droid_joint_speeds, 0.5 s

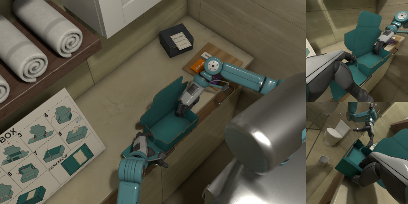R joints 27 33 -25 92 86 -75 -67, 434 -154 890, 2 27 -96, 7 96 27, 3, tips 13 37 123, 19 54 124, 9 56 122. L joints 24 34 -37 125 47 -70 48, 381 55 958, -25 -51 -82, -95 31 9, 96, tips 15 21 118, 21 -113 120, 4 -115 121. Torso joints 362. Base. Camera 30 366 2010, 40 -35 -84, -71 -71 -4

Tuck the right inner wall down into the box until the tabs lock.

[0.13, -0.06, -0.04, -0.17, 0.04, -0.09, -0.13, 1.00, 0.002, 0.003, 0.001, 0.000, 0.000, 0.000, 0.000, 0.000, 0.000, 0.11, -0.66, -0.63, 0.07, -1.25, -0.63, 0.46, 0.09, -0.001, -0.020, 0.007, 0.000, 0.023, 0.003, 0.000, 0.034, 0.002, 0.000, 0.000, 0.000, 0.000]
